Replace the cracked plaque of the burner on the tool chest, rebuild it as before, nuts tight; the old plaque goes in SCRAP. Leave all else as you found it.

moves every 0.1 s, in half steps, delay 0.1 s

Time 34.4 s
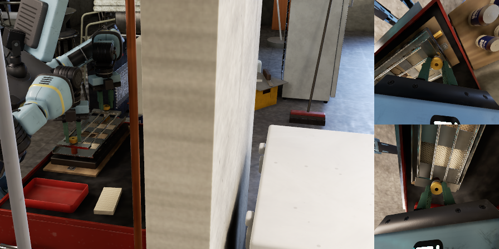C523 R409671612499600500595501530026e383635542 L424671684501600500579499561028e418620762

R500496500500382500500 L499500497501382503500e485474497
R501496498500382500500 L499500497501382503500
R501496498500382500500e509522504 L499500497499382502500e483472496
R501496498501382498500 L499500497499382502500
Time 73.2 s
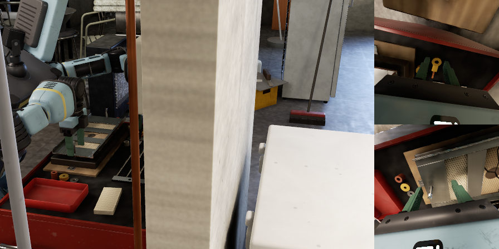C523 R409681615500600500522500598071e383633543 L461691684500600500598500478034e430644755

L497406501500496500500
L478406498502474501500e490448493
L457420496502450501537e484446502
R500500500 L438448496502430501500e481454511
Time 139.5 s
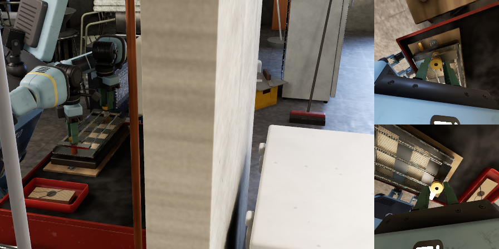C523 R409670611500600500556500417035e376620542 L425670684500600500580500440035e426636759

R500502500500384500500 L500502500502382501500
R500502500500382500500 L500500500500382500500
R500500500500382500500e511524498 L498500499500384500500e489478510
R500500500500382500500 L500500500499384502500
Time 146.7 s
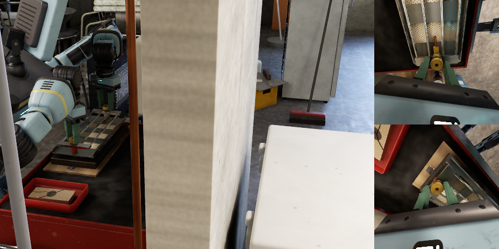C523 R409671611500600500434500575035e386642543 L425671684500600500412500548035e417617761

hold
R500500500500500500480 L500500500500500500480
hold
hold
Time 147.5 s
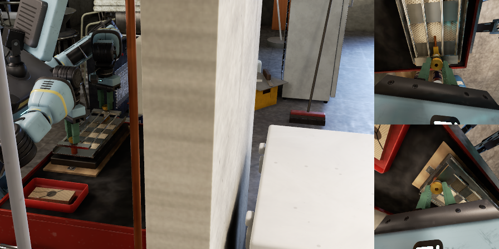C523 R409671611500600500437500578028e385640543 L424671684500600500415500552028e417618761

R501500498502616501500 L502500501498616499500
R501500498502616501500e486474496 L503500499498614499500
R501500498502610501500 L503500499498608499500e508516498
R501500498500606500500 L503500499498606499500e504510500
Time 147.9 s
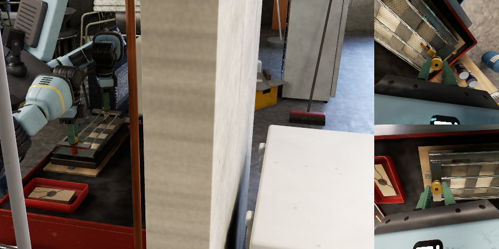C523 R409671611500600500524500597028e382633542 L424671684499600501489499599028e421625761

R501500498500608500500 L503500499498610499500
R501500498500614500500 L503500499496614500500e507520500
R501500498500618500500 L504500498496616500500
R501500498500618500500e486472500 L504500498497616498500
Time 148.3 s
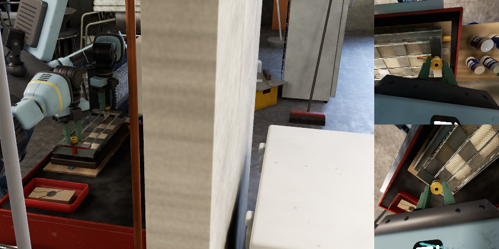C523 R409671612500600500588500547028e379628542 L424671684500600501567500574028e423629760

R501500498500618500500 L502500497498618499500
R500500500500618500500 L502500497498618499500e509522497
R500500500500616500500 L502500497498618499500
R500500500500616500500e483468504 L502500497497618501500e509520497
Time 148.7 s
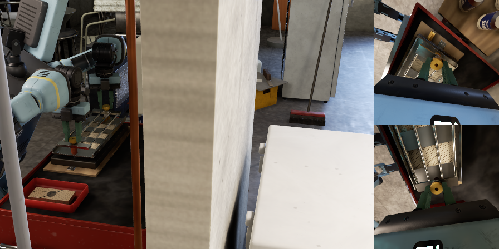C523 R409671612500600500596500471028e377624542 L424671684500600501600500506028e425633760

R500500500500618500500 L501500498497618501500
R500500500500618500500 L501500498498618499500
R500502500500618500500e484472506 L501500498498618499500e510522495
R498502499500618500500 L501500498498618499500
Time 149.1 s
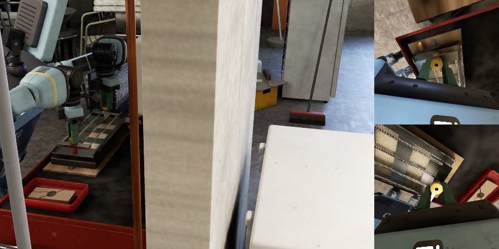C523 R409671611500600500528500404028e373616543 L425671684500600501559501419028e427639758

R500502500500618500500 L500500500498618499500
R500502500500618500500e482466510 L500500500498618499500e506520494
R500502500500618500500 L500500500498618499500
R500502500500618500500 L500500500497618501500
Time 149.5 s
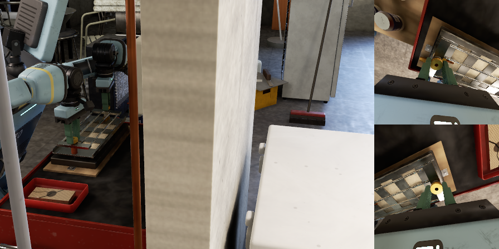C523 R409671611500600500443500418028e370609546 L425671684500600501474501403028e429644756

R500502500500616500500 L499500502497618501500e504520493
R499502502500610500510 L501500503497610501510
R499502502500570500507 L501500503500568500507
L501500503500524500500
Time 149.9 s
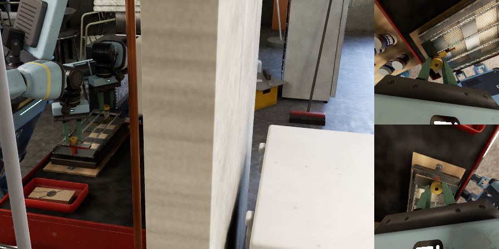C523 R409671611500600500402500480030e367604548 L424671684500600500415500447030e430648754

hold
R501500498500492500500 L498500499499492502500e497492505
R501500498500450500500 L498500499500450500500e493478515
R500498500500406500500 L500500500500406500500
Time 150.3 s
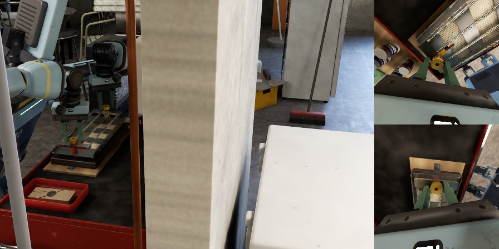C523 R409671611500600500401500488035e367604548 L424671684500600500411500455035e430648755

R500498500500386500500 L500500500500386500500
R500500500501382498500e510522492 L501500498502382501500e492476509
R500500500501382498500e514534485 L501500498502382501500
R500500500498382499500 L500500500500382500500
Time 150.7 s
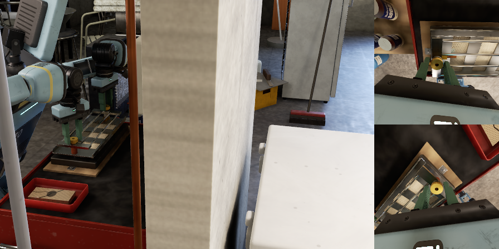C523 R409671611500600500448500415035e371612544 L425671684500600501480501402035e428641757

R501500498500382500500 L500500500500382500500
R500500500500384500500e514528493 L500500500499382502500e490476508
R500500500500384500500 L500500500502382501500
R499500502500382500500e512524496 L497500501502384501500
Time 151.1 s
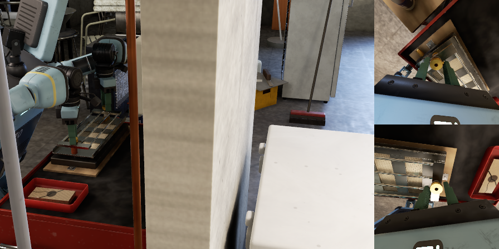C523 R409671611500600500533500406035e375619542 L425671684500600500564500423035e426636759

R500502500500382500500 L498500499500384500500
R500500500500384500500 L500500500500382500500e488474507
R500500500500382500500 L500500500502382501500
R500500500500382500500e511524498 L500500500502382501500
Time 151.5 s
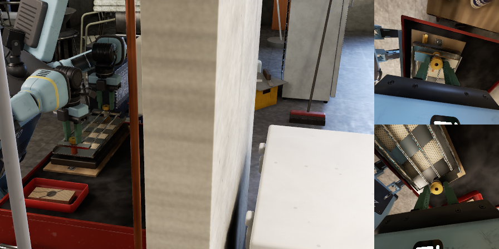C523 R409671611500600500590500456035e377624542 L424671684500600500599500489035e425633760

R500502500500382500500 L501500498500382500500e490478505
R500500500498382499500 L500498500500382500500
R500498500498382499500 L498498499499384502500e487474506
R500500500500384500500 L500502500499384502500
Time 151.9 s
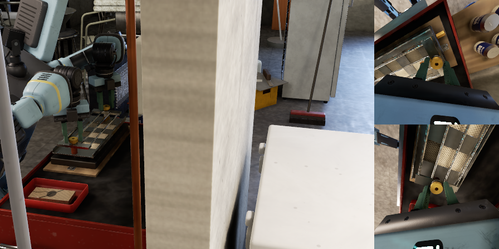C523 R409671611500600500585500552035e381631541 L424671684500600500563500578035e422626761

R500500500500382500500e512528500 L500500500502382501500
R500502500500382500500 L500500500502382501500e487474501
R500500500500384500500 L500500500502382501500
R501500498498382499500e511524502 L498500499500382500500
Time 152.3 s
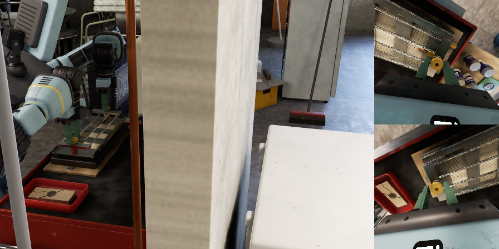C523 R409671611500600500513500599035e383637542 L425671684500600500479500598035e419621761

R500502500498382499500 L498500499500382500500
R500500500500390500480e509520504 L500498500502390501480e484472499
R500500500500432500500 L500500500502432501500
R500500500500476500500 L500500500500476500500
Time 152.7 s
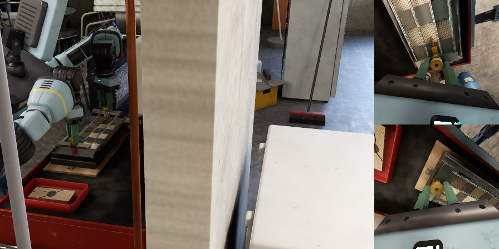C523 R409671611500600500441500581035e385641542 L425671684500600500417500556029e417617761

hold
R501500498500508500500 L501500498500510500500
R501500498500550500500e491476496 L500500500498550499500e517532504
R500500500500594500500 L500500500498594499500
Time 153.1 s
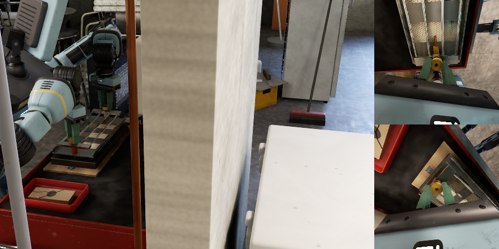C523 R409671611500600501435499576027e385641542 L424671684500600501413499549026e416616761

R500500500500614500500e487466499 L500500500498614499500
R501500498500618500500 L501500498498616499500
R501500498500612500500 L503500499498612499500
R501500498502606501500e489478498 L503500499497606501500e504514500
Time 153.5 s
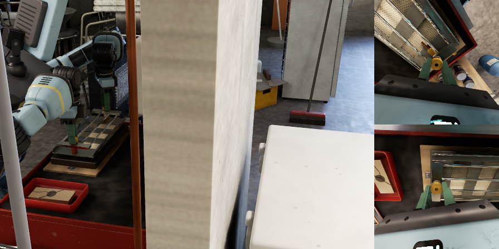C523 R409671611500600500507500600027e382634541 L424671684500600501473499596026e421624761

R500500500502608501500 L503500499497608501500
R500500500500614500500 L503500499496614500500e506516499
R500500500500616500500 L501500498496616500500
R500500500502618501500e486472500 L501500498496616500500
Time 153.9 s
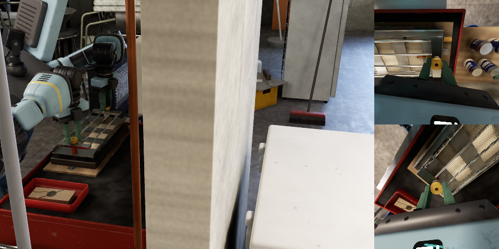C523 R409671611500600500578500562027e380630541 L424671684500600501553499585026e422628760

R500500500502618501500 L501500498497618501500
R500500500500618500500e486472503 L501500498497618501500e508520498
R500500500500618500500 L501500498497618501500
R500500500500618500500e485470505 L501500498497618501500
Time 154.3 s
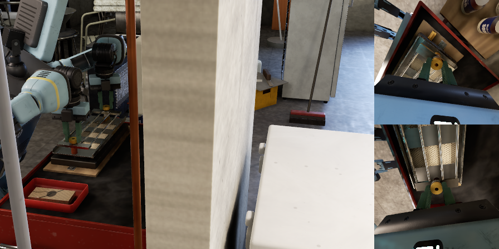C523 R409671612500600500598500478027e377624542 L424671684500600501599500513026e425633760

R500500500500616500500 L501500498497618501500
R498500499500618500500 L501500498497618501500e507518497
R498500499500618500500 L501500498497618501500
R498500499500616500500e485470509 L501500498498616499500
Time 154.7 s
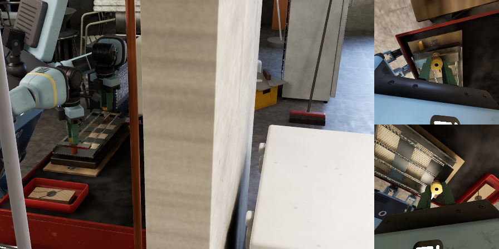C523 R409671611500600500544500410026e374618543 L424671684500600501572501431026e427637758

R500502500502618501500 L500500500498618499500
R500502500502618501500e484470511 L500500500497618501500e506522494
R500502500500618500500 L500500500497618501500
R499502502500618500500 L500500500497618501500
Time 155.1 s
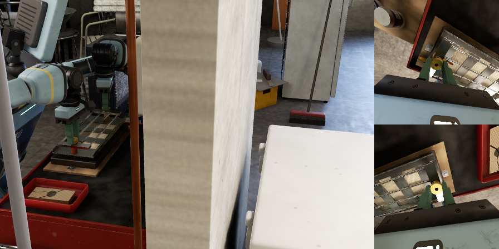C523 R409671611500600500449500414026e370609546 L424671684500600501481501402026e429644756

R499502502500618500500e480466516 L502500501497618501500e505522496
R499502502500616500500 L502500501497616501500
R499502502500582500500 L502500501497582501500
R499502502500534500500 L501500503497534501500
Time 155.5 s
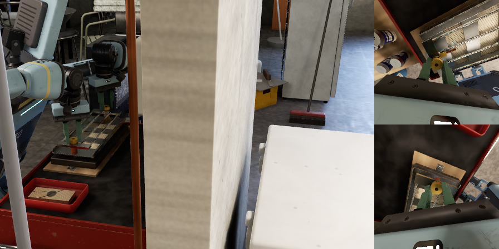C523 R409671611500600500403500475026e367604548 L424671684500600501418501443026e430647754

hold
hold
L500500500500500500500
hold
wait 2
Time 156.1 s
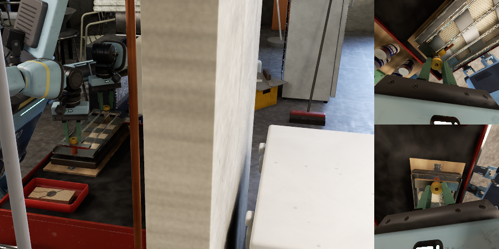C523 R409671611500600500400500490026e366603549 L424671684500600500410500457026e430648754

R499502502500500500510 L501500503500500500510
R499502502500500500509 L501500503500500500509
L500500500
hold
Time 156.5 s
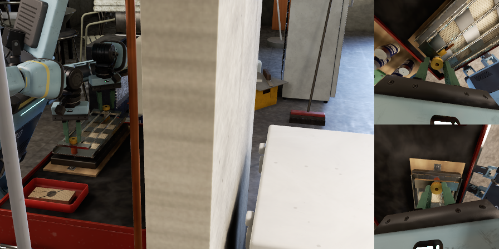C523 R409671611500600500400500491026e366603549 L424671684500600500410500457035e430648754

hold
hold
R500500500500490500500 L500500500500492500500
R500500500500448500500e513526484 L500500500500450500500e492480512
